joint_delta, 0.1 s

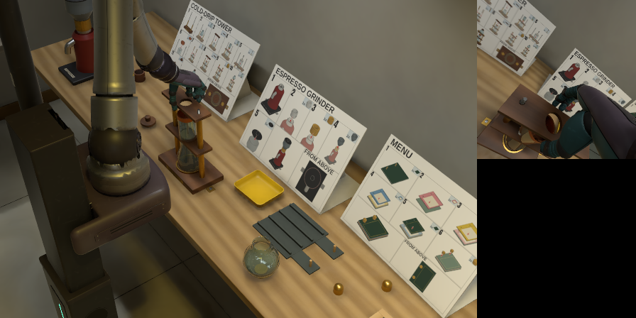R joints -52 31 -5 117 -81 25 122, 420 288 272, 1 0 -100, 100 1 1, 63, tips 15 5 124, 24 83 126, 6 83 125, -10 42 56, -22 41 51. Torso joints 824. Base. Camera -359 -1049 1377, 44 61 -65, 81 -59 0

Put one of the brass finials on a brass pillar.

R500500500500500500500502t500502500i500503500m500504500r500498507l501498506 B500500500
